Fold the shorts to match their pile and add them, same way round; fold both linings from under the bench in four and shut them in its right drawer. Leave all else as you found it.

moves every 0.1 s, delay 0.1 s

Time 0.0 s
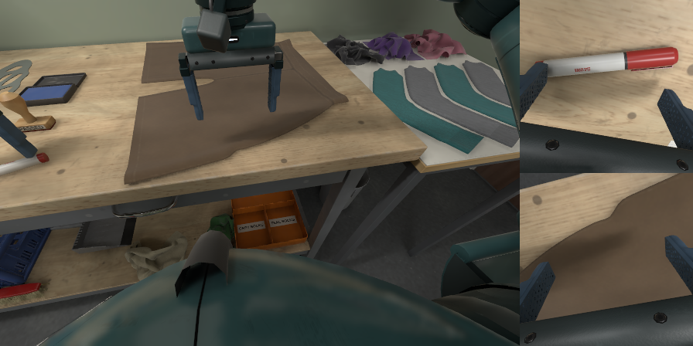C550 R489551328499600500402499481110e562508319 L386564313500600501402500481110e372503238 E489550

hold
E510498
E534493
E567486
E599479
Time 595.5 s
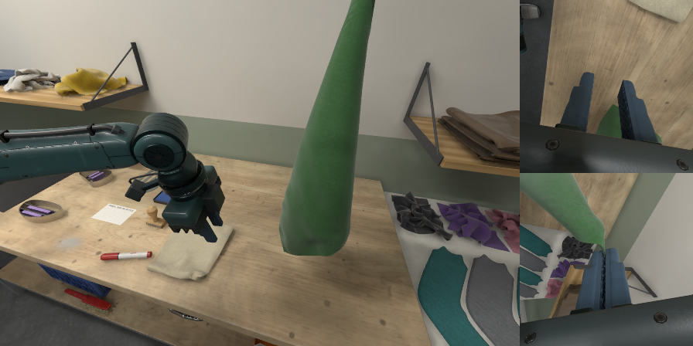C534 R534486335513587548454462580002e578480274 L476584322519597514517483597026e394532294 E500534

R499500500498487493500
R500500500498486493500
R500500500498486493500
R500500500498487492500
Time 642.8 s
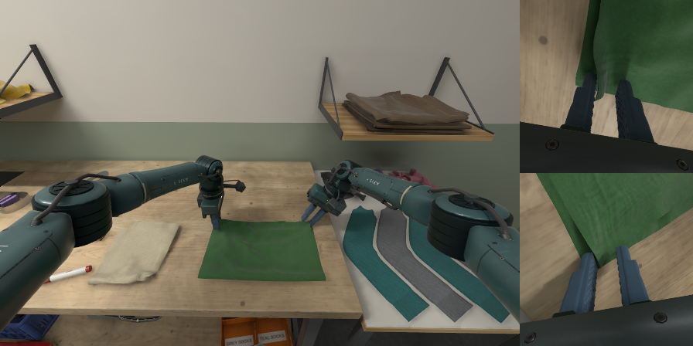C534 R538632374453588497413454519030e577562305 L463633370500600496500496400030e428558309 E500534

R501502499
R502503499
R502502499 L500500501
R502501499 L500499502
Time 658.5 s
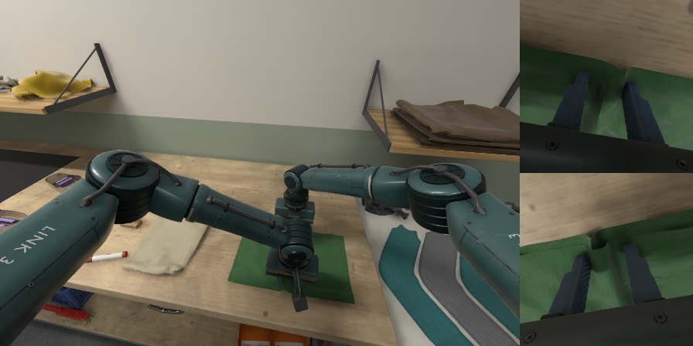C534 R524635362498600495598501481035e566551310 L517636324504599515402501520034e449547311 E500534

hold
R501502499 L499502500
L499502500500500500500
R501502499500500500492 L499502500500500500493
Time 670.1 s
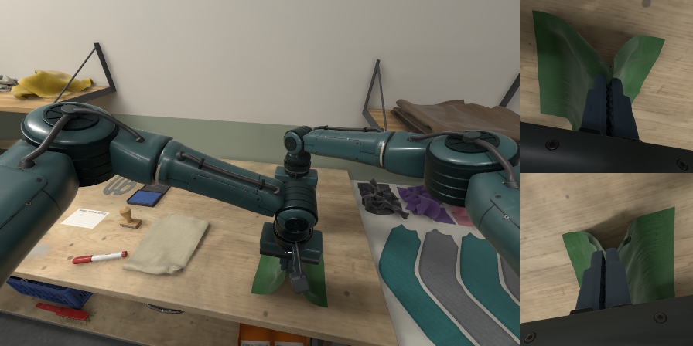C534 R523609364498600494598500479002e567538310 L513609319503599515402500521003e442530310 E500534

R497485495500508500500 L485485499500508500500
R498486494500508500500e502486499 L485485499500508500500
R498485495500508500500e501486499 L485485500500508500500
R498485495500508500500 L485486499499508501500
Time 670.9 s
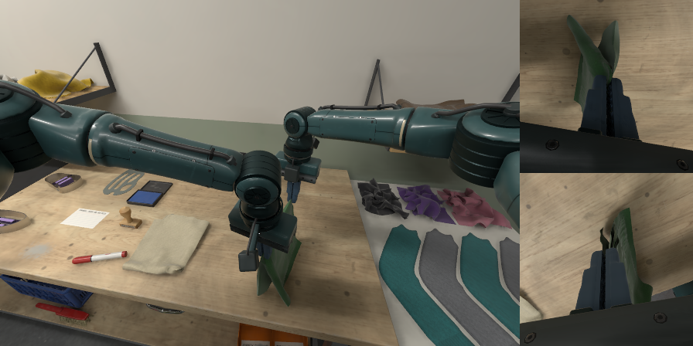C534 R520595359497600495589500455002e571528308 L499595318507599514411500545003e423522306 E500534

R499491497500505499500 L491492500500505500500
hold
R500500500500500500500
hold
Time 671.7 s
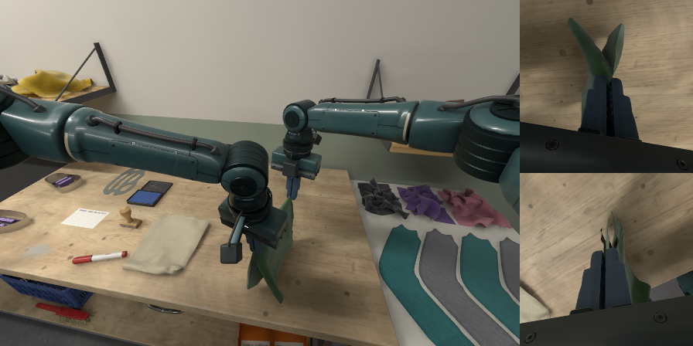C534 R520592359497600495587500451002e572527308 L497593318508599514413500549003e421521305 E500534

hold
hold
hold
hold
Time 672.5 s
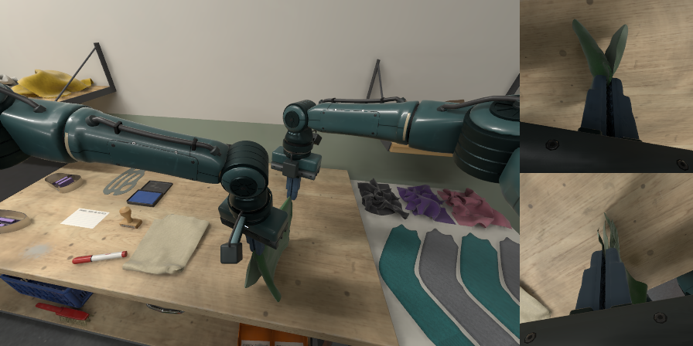C534 R520592359497600495587500451002e572527308 L497593318508599514413500549003e421521305 E500534

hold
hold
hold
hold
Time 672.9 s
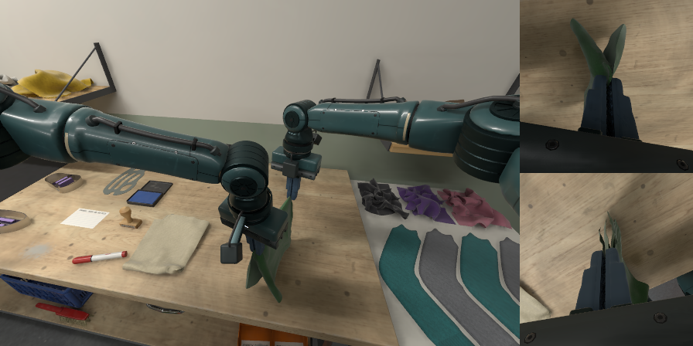C534 R520592359497600495587500451002e572527308 L497593318508599514413500549003e421521305 E500534

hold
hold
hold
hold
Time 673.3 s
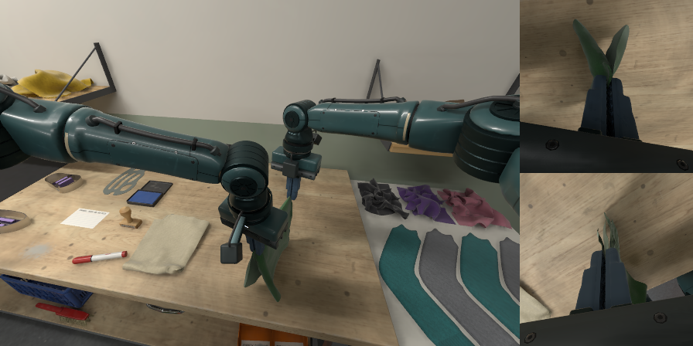C534 R520592359497600495587500451002e572527308 L497593318508599514413500549003e421521305 E500534

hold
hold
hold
R500500498502507501500 L492499506501506501500
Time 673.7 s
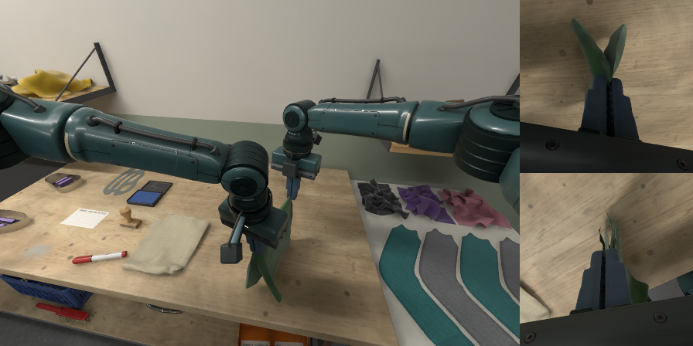C534 R520592359497600495587500451002e572527308 L497593318508599514413500549003e421521305 E500534

R499500496503514503500 L484499512502513503500
R499499495503516503500 L481499514503516504500
R499499496503516503500e511493495 L482500515504517503500e486498494
R499499496504516503500e511493495 L482500515504517503500
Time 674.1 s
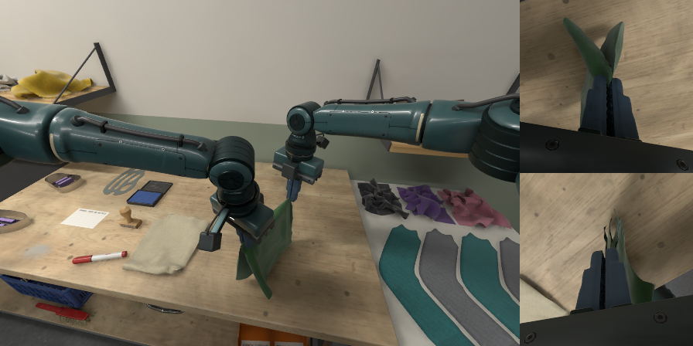C534 R519592357493600501574506433002e576525306 L490593324507598517426494567003e415521303 E500534

R500499496504516503500e511493495 L481499514503516503500
R499499496503516504500e510493495 L481499514503515504500
R499500496503516504500 L482499515503516504500
R500500496503516503500 L482499515503516503500
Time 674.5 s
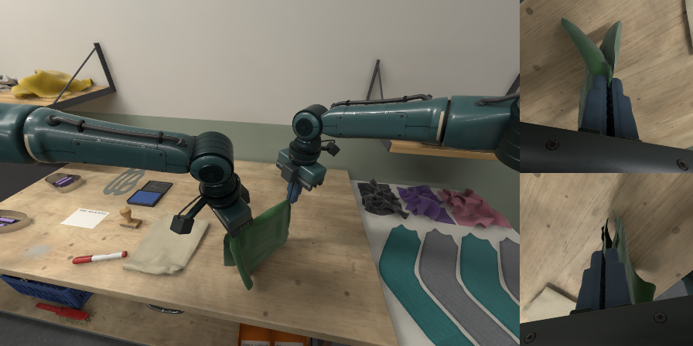C534 R519592355488599508555513418002e581522304 L482592330506598520445487582003e408522301 E500534

R500499496504516503500 L482500515504516503500
R497499497506516502500 L485501519506516503500
R495500500508516501500 L489501523507516502500
R494501501508516501500 L491500525508516501500
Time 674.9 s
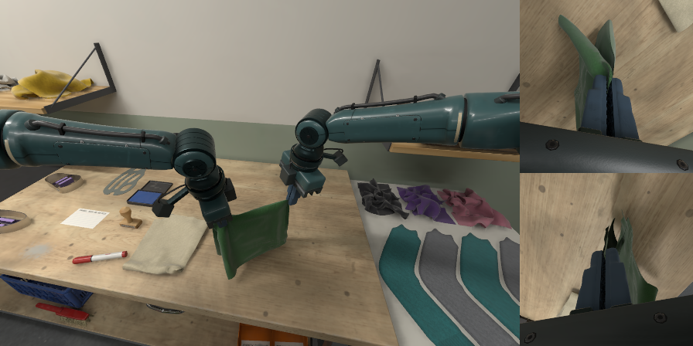C534 R518592354489597519534522408002e583519302 L475593338508596526467478592003e403524299 E500534

R494501500508516501500e494488498 L491500526508516501500
R495500500509516501500e492487498 L491501526508516501500
R495500500509516501500e491489499 L491501525509516501500
R495501501509516502500e489490500 L491501525509516501500
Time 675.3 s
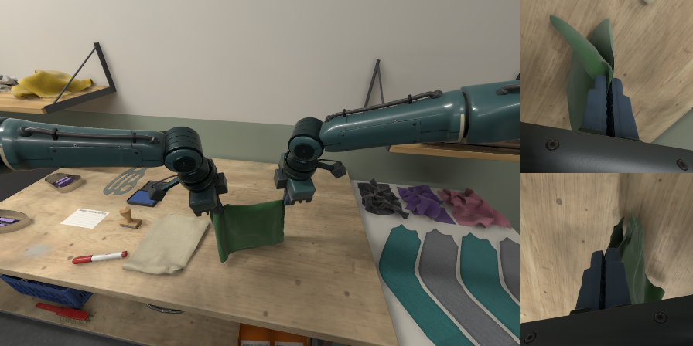C534 R516592354493594534511534407002e580514301 L471593350514592536490466593003e399526297 E500534

R495501501509516501500 L491500525508516501500
R495500500508516501500 L491501526508516501500
R495500499508515501500 L492501524508515501500
R497500500505510501500 L495500514505509501500
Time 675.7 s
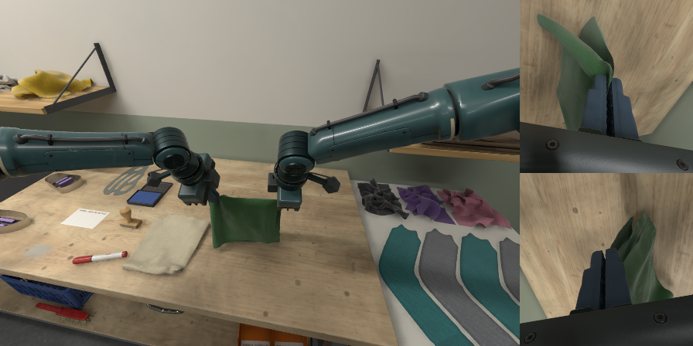C534 R514593354500590544491544411002e576512302 L468593359521588542510456589003e396529296 E500534

hold
hold
hold
hold
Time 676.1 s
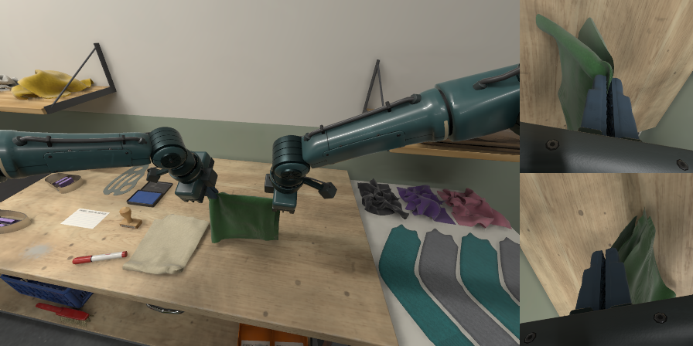C534 R513593354502588547485547413002e573511302 L467593361523587543514453587003e395530295 E500534

hold
hold
hold
L500500501
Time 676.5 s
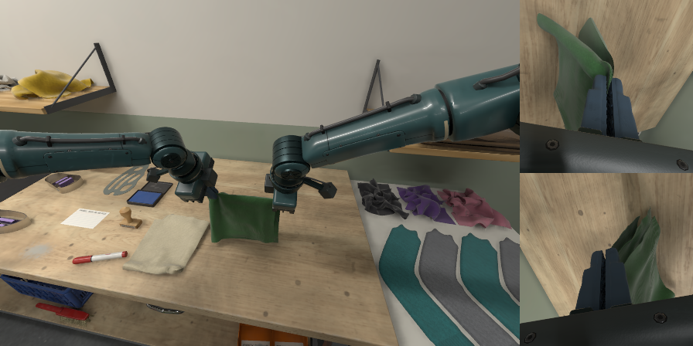C534 R513593354502588547485546413002e573511302 L467593361523587543514453587003e395530295 E500534

hold
hold
hold
hold
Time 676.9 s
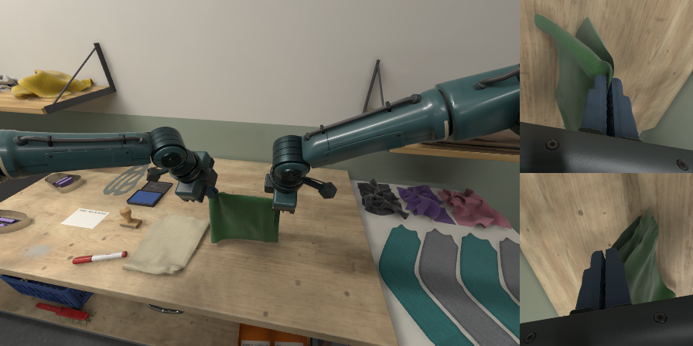C534 R513593354502588547485546413002e573511302 L467593362523587543514453587003e396530295 E500534

hold
hold
hold
hold
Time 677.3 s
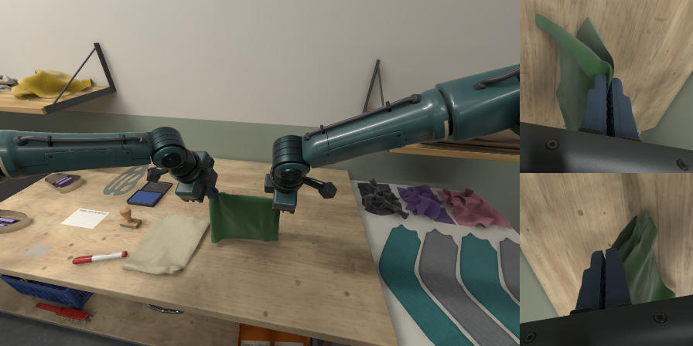C534 R513593354502588547485546413002e573511302 L467593362523587543514453587003e396530295 E500534

hold
hold
hold
R500505499 L500506499
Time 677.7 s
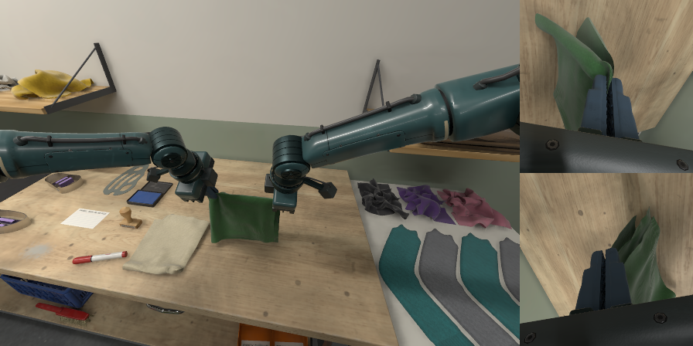C534 R513593354502588547485546413002e573511302 L467593362523587543514453587003e396530295 E500534

R500511499 L500511498
R500514499 L500514498
R499513498 L500513498e501502501
R499511492 L499511493
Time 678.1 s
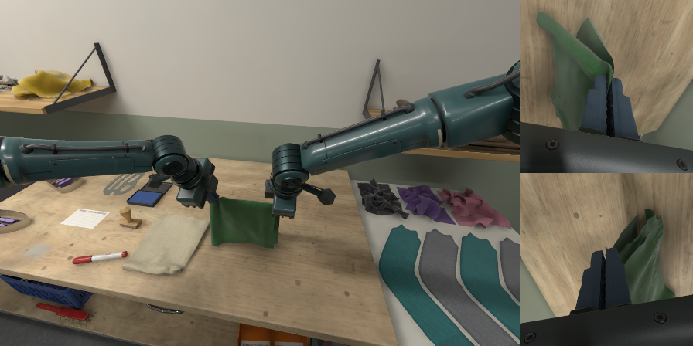C534 R513598353502589546485546413002e572514303 L467598361522587543514453587003e396532296 E500534

R498508486 L498508487
R498507483e497498500 L497508483
R497508483499500500500e496498500 L497508483499500500500
R497508484 L497508484
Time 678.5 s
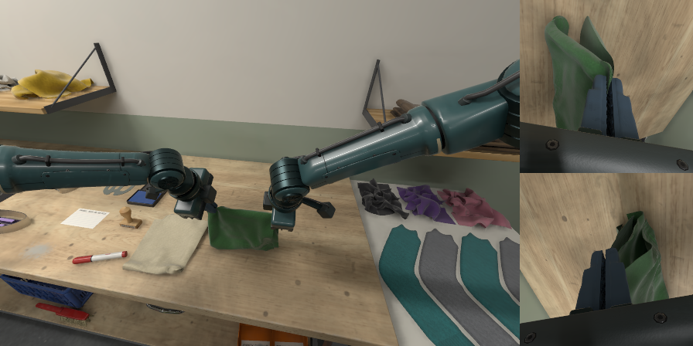C534 R512601348502588547485546413002e572514304 L466602355523587543514453587003e394532294 E500534

R498508484 L497508484
R498508484 L497508483499501500500
R497508483499500500500 L497509483
R497510484 L497510484499500500500
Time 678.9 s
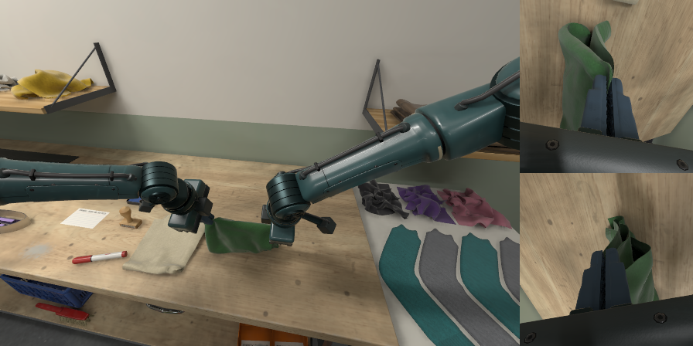C534 R511604341502589546485546412002e571514304 L465605348523588542515454588003e390534292 E500534

R497512484498500501500 L497512485498500500500
R498513484 L498513485498500500500
R498513485498500500500 L498513485498500500500
R497513484498500500500e493505503 L497513484498500501500
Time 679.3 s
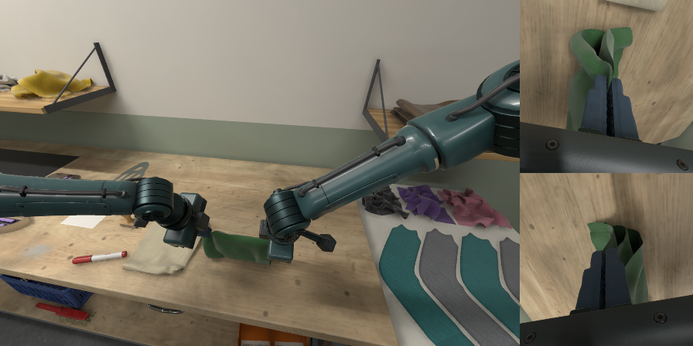C534 R510610333502590543485543411002e569517305 L464611341523589539515457589003e387537290 E500534

R497513484e493505503 L497513484
R497513485498500500500e494506503 L498513484498500500500
R498513485 L498513485498500500500e498504498
R498513486498500501500 L498513487e499503499
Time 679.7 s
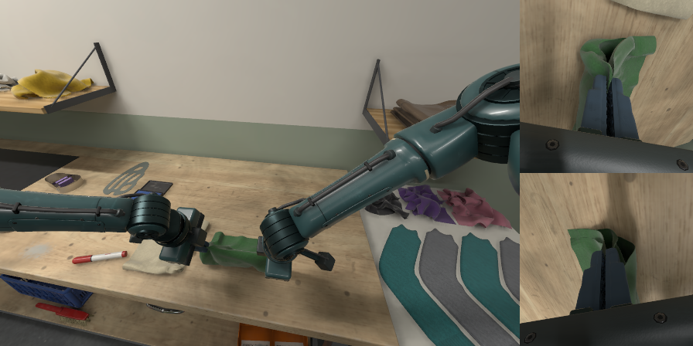C534 R509616326502591541485541410002e566520307 L463616334522590537515459590003e386539289 E500534

R498512489 L498512489499500500500
R498512490499500500500 L498512490
R498512490499500500500 L498512490499500500500
R498512490 L498512490498500501500
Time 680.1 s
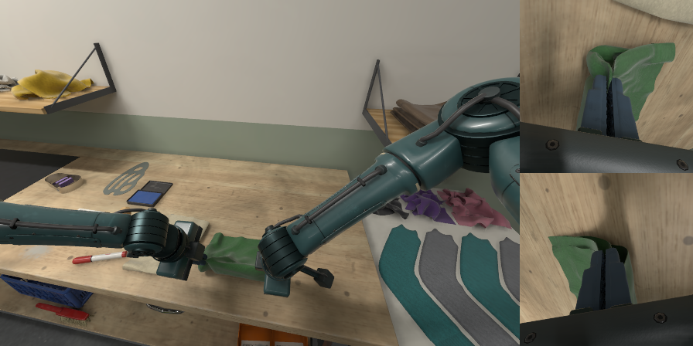C534 R508621322501592539485539409002e564524308 L462622329522591536515460591003e385542288 E500534

R499512490499500500500 L499512490
R499511490498500500500 L499512490499500500500
R498511490 L498512490499500500500
R498510492499500501500 L498510492499500500500
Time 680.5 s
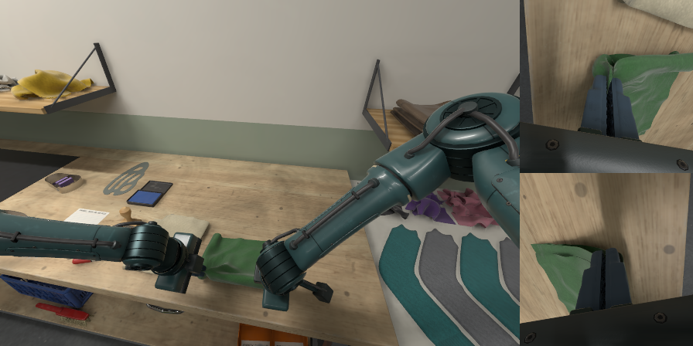C534 R507626318501593538485537408002e563527309 L461627325521591534515462591003e385544288 E500534

R499509494499500501500 L499509494498500500500
R500509494498500500500 L499509495
R499508494498500500500 L499508495499500500500
R499508494 L499508494498500500500
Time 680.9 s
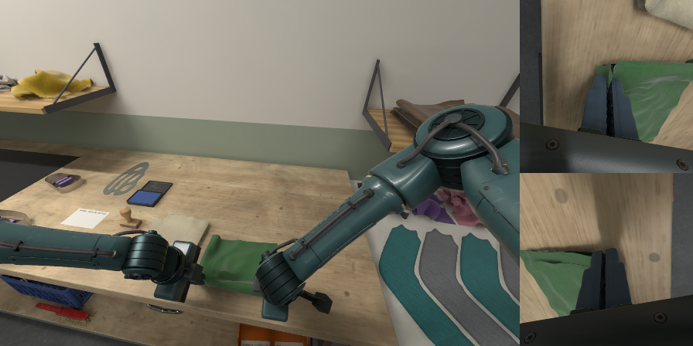C534 R507630314501594535485535408002e562532310 L461631322521592532515464592003e385547287 E500534

R499508495499500500500 L499508494
R500505497499500500500 L500505497
L500502498
hold
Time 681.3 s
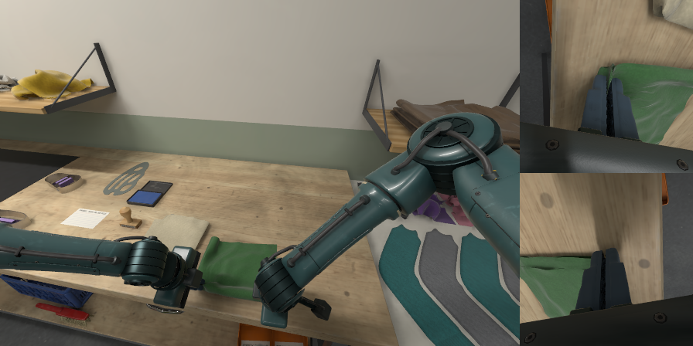C534 R507633313500594534485534407002e561533310 L461633321521593531515465593003e385548287 E500534

hold
hold
R499500500500500500528 L500501500500500501527
L500500500
R500499500
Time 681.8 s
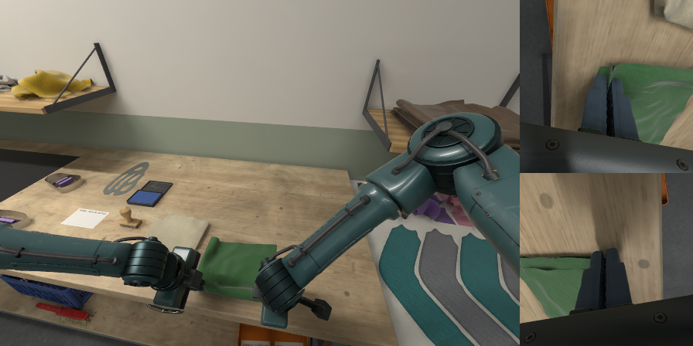C534 R506633313500594534485534407011e561533310 L461633321521593531515466593008e385548287 E500534

L500499501
hold
hold
hold
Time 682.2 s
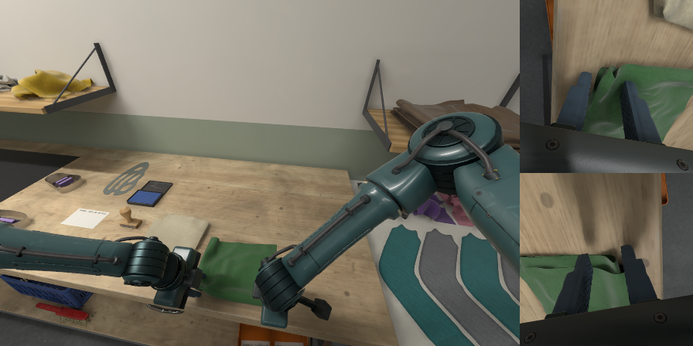C534 R507632313500594534485534407030e561533310 L461633321521593531515466593030e385548287 E500534

L500499499
R500499499
L500499499
R499499499 L500499499
R499499499 L499499499
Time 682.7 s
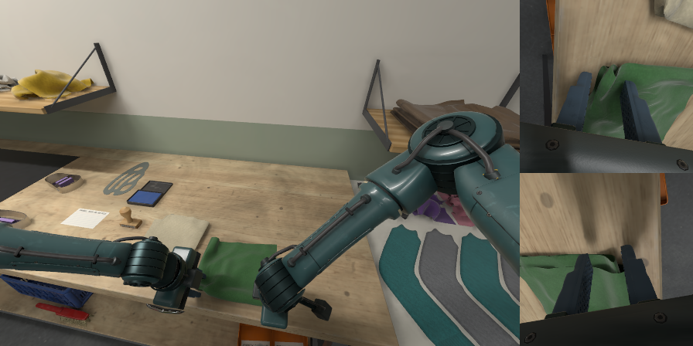C534 R506632313500594534485534407030e561533310 L461633320521593531515466593030e385548287 E500534

R500498497 L499498498
R500496495e496496499 L499497495
R499495493 L499496493
R498496492 L499495492
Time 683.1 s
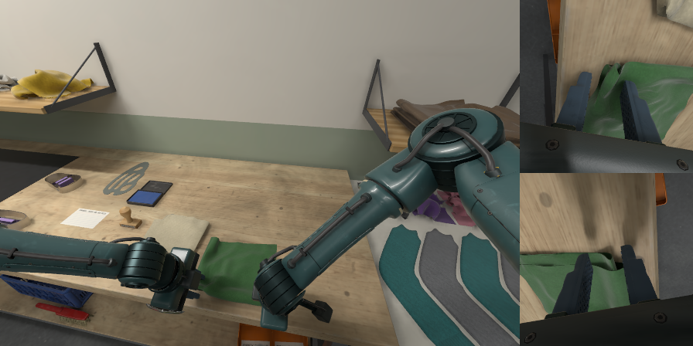C534 R506630311500594534485534407030e560531310 L460631318521593531515466593030e384547286 E500534

R498496492 L499495492
R499496492 L499495492
R501492493499500500500 L497493493499500500500
R504485494498500500500 L494486495497500500500
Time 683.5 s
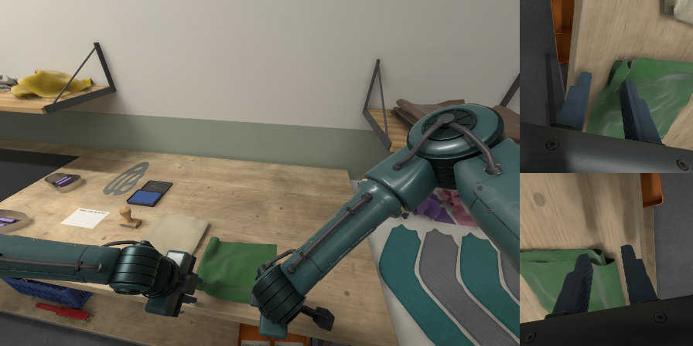C534 R506628307500594534485533407030e560530310 L459629315521593531515466593030e382546284 E500534

R506480494497500501500 L492480497496500500500e492483492
R507478495496500501500 L492477497496500500500
R508477495496500500500 L492477497496500501500
R508477495496500500500 L491478497496500501500
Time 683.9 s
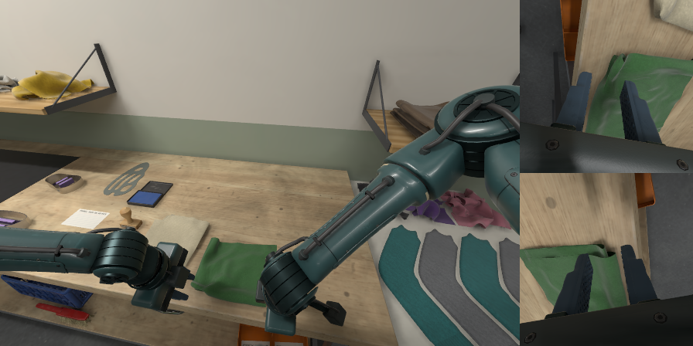C534 R509619305499596529485529405030e566523308 L456620314520595525516471595030e378540280 E500534

R507481496497500501500 L492481498497500501500
R503490497 L496490499
R501498499499500500500 L499497500
hold
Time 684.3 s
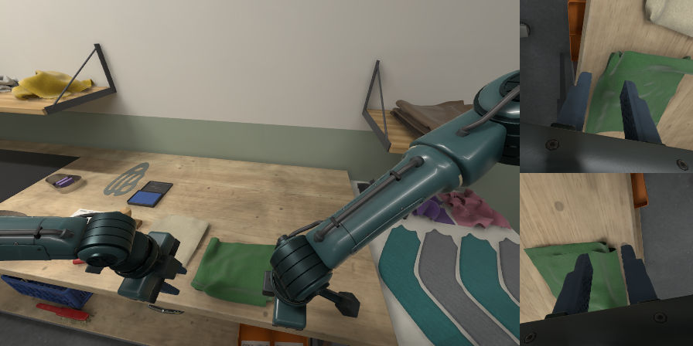C534 R510614304498596526485526405030e571519306 L454615313520595523516474595030e377537277 E500534

hold
R500500500
hold
B496503498
B489509494
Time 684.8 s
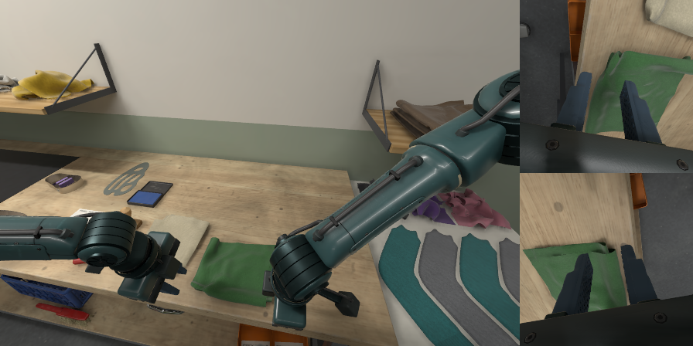C534 R510614303498597526485525404030e570519305 L454615313519595523516474595030e376537277 E500534

B480516489
B471522485
B464527482
B459531480
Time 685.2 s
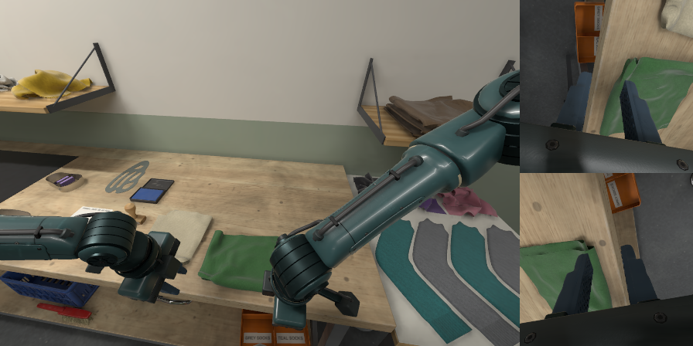C534 R510614304498597526485525404030e571519306 L454615313519595523516474595030e377537277 E500534

B456534478
B456535477
B458534478
B461531479
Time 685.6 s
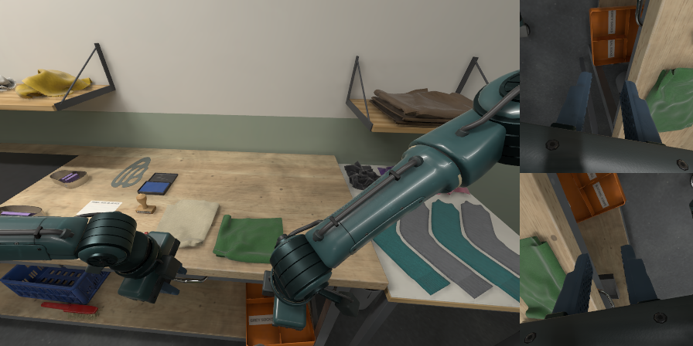C534 R510614304498597526485526405030e572519309 L454615313520595523516474595030e378537279 E500534

B466527482
B473521486
B480515490
B489507495
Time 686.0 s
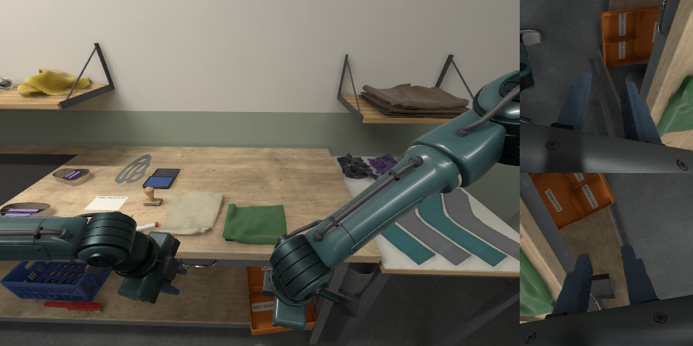C534 R511614304499596526485526405030e571519306 L454615313520595523516474595030e377537277 E500534

hold
hold
hold
hold
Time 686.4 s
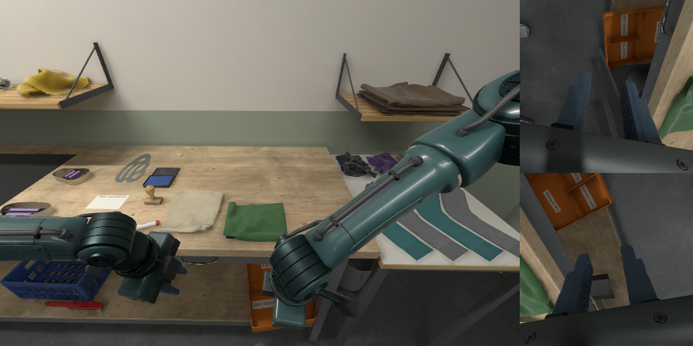C534 R510614303498597526485525405030e571519305 L454615313520595523516474595030e377537277 E500534

hold
hold
hold
E501502
E508516
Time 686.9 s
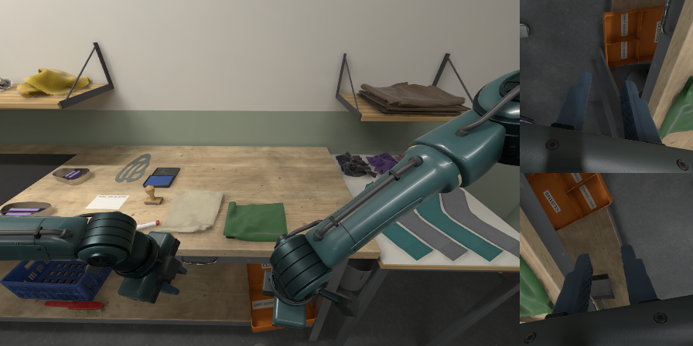C534 R510614304499597526485525405030e571519306 L454615313520595523516474595030e377537277 E500534

E518536
E524548
E520541
hold
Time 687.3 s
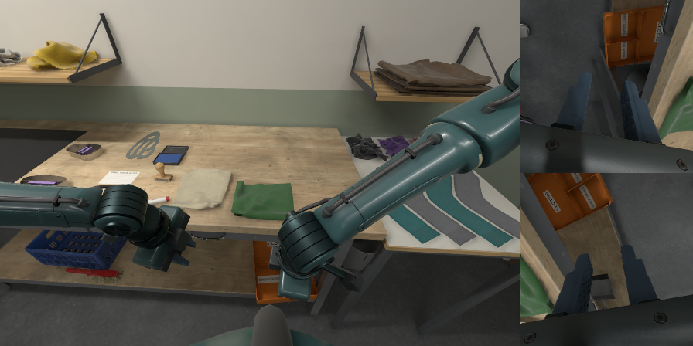C542 R516611304500597526478525406030e576516302 L460612317521595522522474594030e380534287 E504542

hold
hold
hold
hold
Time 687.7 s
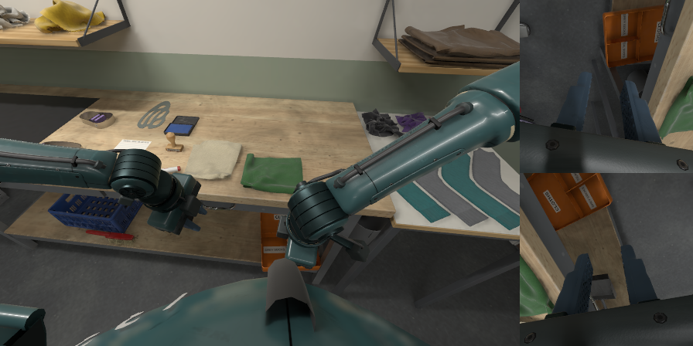C545 R518610304501597526475525406030e578515300 L462611319522595521525474593030e382533291 E506546

hold
L496511506508499500514
L493521511515498500500
L492525512517498500500
L492524512518498499500
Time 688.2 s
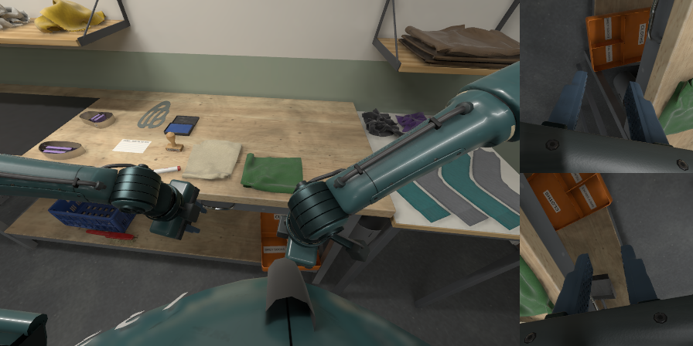C545 R518610304501597526475525406030e578515300 L460618323521590537523458588044e381539289 E506546

L492524513519498499500
L492523512518498500500
L492523512518498500500
L492522513518498499500
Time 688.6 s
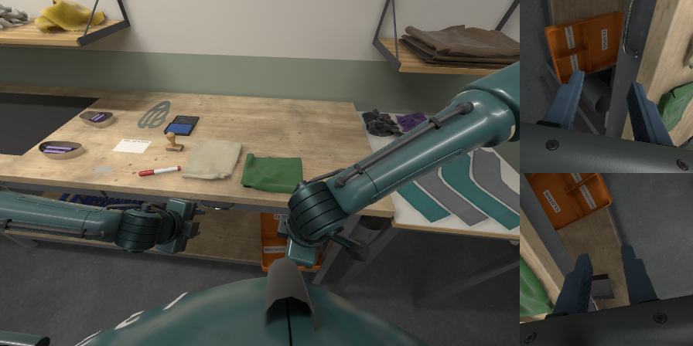C545 R518610304501597526475525406030e578515300 L456628328519577561520436574044e380550287 E506546

L495522514517500497500
L498521515515502495500e504518499
L499521516513504495500e505517499
L499521517513504495500
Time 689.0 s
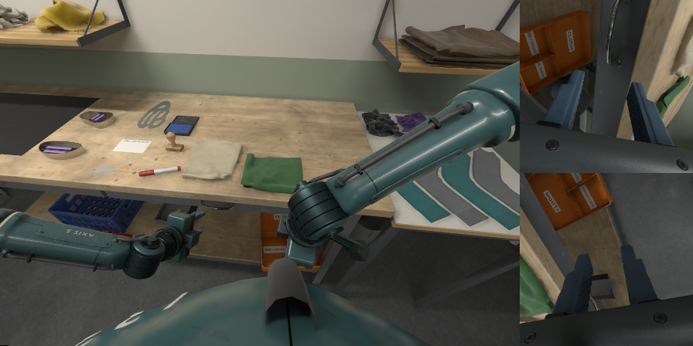C545 R518610304501597526475525406030e578515300 L455638335525560576517420558044e382559286 E506546

L499521517513504495500
L499520516513504495500
L499520516514504496500
L499520516514504496500
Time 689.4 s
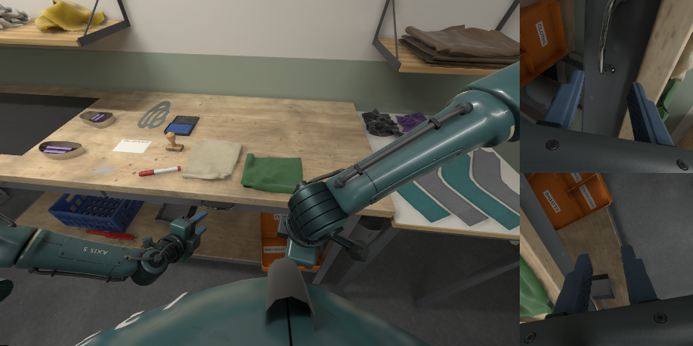C545 R518610304501597526475525406030e578515300 L454647342533542585514409540044e386569285 E506546

L499520515513503495500e518523504
L499519514512503495500
L500511508507502497500
L500504502502501499500
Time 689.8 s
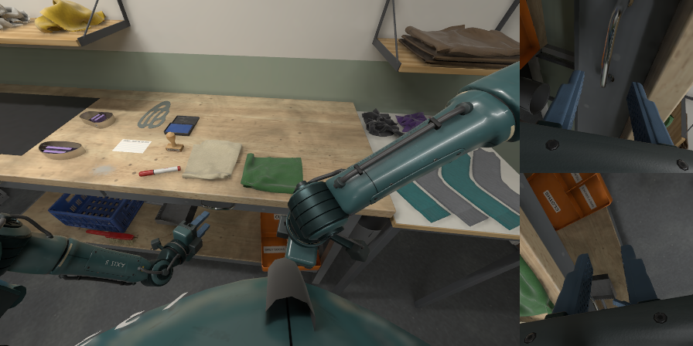C545 R518610304501597526475525406030e578515300 L453655347539526589510403524044e393578286 E506546

hold
hold
L502501507500500500488
L505503514
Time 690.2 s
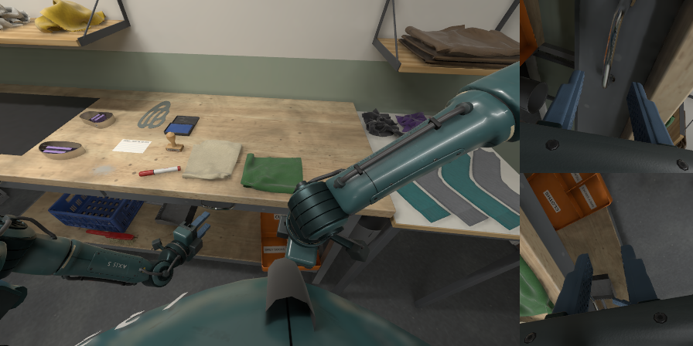C545 R518610304501597526475525406030e578515300 L454655348539526588510403524043e394578287 E506546

L508503517
L508503516
L507503516
L507504516
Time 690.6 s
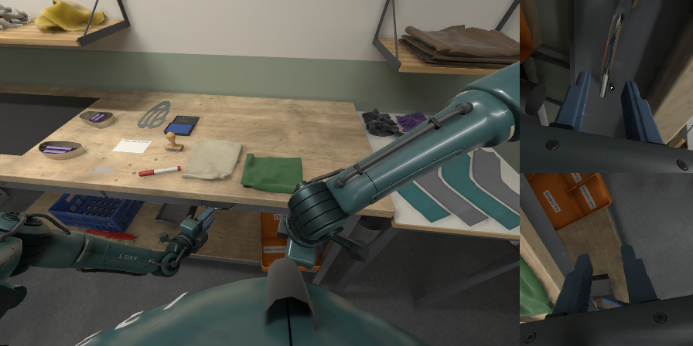C545 R518610304501597526475525406030e578515300 L457657356539526588510403524032e398580289 E506546

L505503513
L504502510
L504502508
L504503508
